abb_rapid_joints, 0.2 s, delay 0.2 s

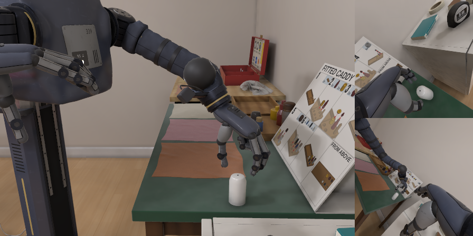R joints 87 114 -86 123 151 -50 -69, 359 -342 1031, 29 41 -87, 50 71 50, 96, tips 15 -12 123, 21 106 124, 4 106 125, -13 107 122, -28 104 102. L joints 61 13 -72 95 28 -88 67, 557 -33 842, 0 0 -100, -100 8 0, 53, tips 15 -13 124, 24 -81 125, 6 -81 125, -10 -40 66, -21 -39 59. Torso joints 638. Base. Camera 715 -664 1150, -42 86 -29, 90 43 -3
T_ROB_R: MoveAbsJ [86.6,113.9,-85.5,123.3,150.7,-50.2,-68.6], vmax, fine, tool0;
T_ROB_R: g_MoveTo 96.0;
T_ROB_R: Set_thumb [15.0,-12.0,123.1];
T_ROB_R: Set_index [21.1,105.7,124.2];
T_ROB_R: Set_middle [4.0,106.3,125.3];
T_ROB_R: Set_ring [-12.5,106.7,121.6];
T_ROB_R: Set_little [-28.1,104.4,102.2];
T_ROB_L: MoveAbsJ [60.7,12.9,-72.3,95.2,27.6,-87.9,66.9], vmax, fine, tool0;
T_ROB_L: g_MoveTo 53.1;
T_ROB_L: Set_thumb [14.6,-12.8,124.3];
T_ROB_L: Set_index [23.8,-80.6,125.4];
T_ROB_L: Set_middle [5.8,-81.1,125.4];
T_ROB_L: Set_ring [-9.6,-40.5,66.3];
T_ROB_L: Set_little [-21.0,-39.3,59.2];
Set_torso [637.6];
Set_base [0.0,0.0,0.0];

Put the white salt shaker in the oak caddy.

T_ROB_R: MoveAbsJ [86.6,113.9,-85.7,123.3,150.7,-50.2,-68.8], vmax, fine, tool0;
T_ROB_L: MoveAbsJ [58.1,12.6,-74.6,92.7,24.6,-83.9,68.2], vmax, fine, tool0;
T_ROB_L: Set_thumb [14.6,-12.9,124.4];
T_ROB_L: Set_index [23.8,-80.3,125.3];
T_ROB_L: Set_ring [-9.7,-40.5,66.5];
T_ROB_L: Set_little [-21.1,-39.4,58.9];
Set_base [0.0,0.1,0.0];
